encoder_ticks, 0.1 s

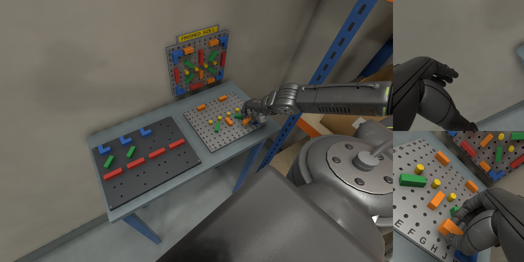R joints 82 108 -116 118 48 -28 43, 346 -481 945, 0 1 -100, 99 -14 0, 10, tips 13 28 104, 19 51 105, 5 50 105, -9 36 47, -18 35 43. L joints 144 61 -128 129 81 -66 67, 460 219 1209, 0 0 -100, -100 0 0, 81, tips 13 10 103, 18 -89 104, 3 -90 105, -11 -90 102, -24 -88 86. Torso joints 818. Base. Head -38 53. Camera 110 -47 1480, 47 -37 -80, -62 -78 0
2986,3276,729,3389,2591,1734,2532,10,13,28,104,19,51,105,5,50,105,-9,36,47,-18,35,43,3681,2737,586,3512,2971,1293,2814,81,13,10,103,18,-89,104,3,-90,105,-11,-90,102,-24,-88,86,818,0,0,2048,1610,2650

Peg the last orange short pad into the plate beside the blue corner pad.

2980,3262,700,3346,2576,1779,2537,0,13,44,99,19,43,102,5,42,101,-9,35,47,-18,35,43,3682,2737,586,3513,2971,1292,2814,81,13,10,103,18,-89,104,3,-90,105,-11,-90,102,-24,-88,86,818,0,0,2048,1610,2650
